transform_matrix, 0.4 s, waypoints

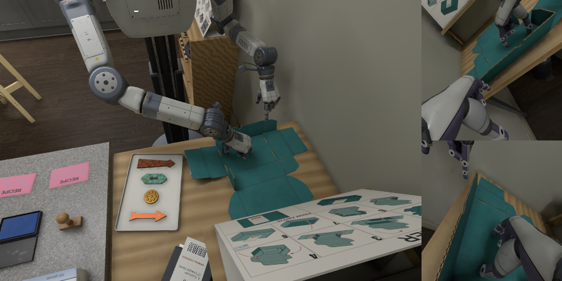R 464 217 17, 0 1 -100, 22 97 0, 47, tips 15 4 124, 14 88 126, 6 44 74, -10 40 67, -22 39 59. L 286 382 37, 0 1 -100, -100 -2 0, 64, tips 15 7 124, 15 -101 125, 6 -44 74, -10 -40 66, -21 -39 59. Base. Camera 899 -7 747, -57 15 -81, 23 97 2
right matrix: -0.975 0.223 -0.001 0.464 0.223 0.975 0.005 0.217 0.002 0.005 -1.000 0.017; gripper: 0.047; thumb: 0.015 0.004 0.124; index: 0.014 0.088 0.126; middle: 0.006 0.044 0.074; ring: -0.010 0.040 0.067; little: -0.022 0.039 0.059
left matrix: 0.017 -1.000 -0.002 0.286 -1.000 -0.017 0.007 0.382 -0.007 0.002 -1.000 0.037; gripper: 0.064; thumb: 0.015 0.007 0.124; index: 0.015 -0.101 0.125; middle: 0.006 -0.044 0.074; ring: -0.010 -0.040 0.066; little: -0.021 -0.039 0.059
base: 0.000 0.000 0.000

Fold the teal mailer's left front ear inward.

right matrix: -0.975 0.224 -0.013 0.464 0.224 0.973 -0.050 0.213 0.001 -0.052 -0.999 -0.005; gripper: 0.054; thumb: 0.015 0.003 0.125; index: 0.017 0.099 0.125; little: -0.021 0.040 0.059
left matrix: 0.017 -1.000 -0.006 0.292 -1.000 -0.017 0.003 0.388 -0.003 0.006 -1.000 0.034; index: 0.015 -0.100 0.125; ring: -0.010 -0.041 0.065
base: 0.001 0.000 0.001
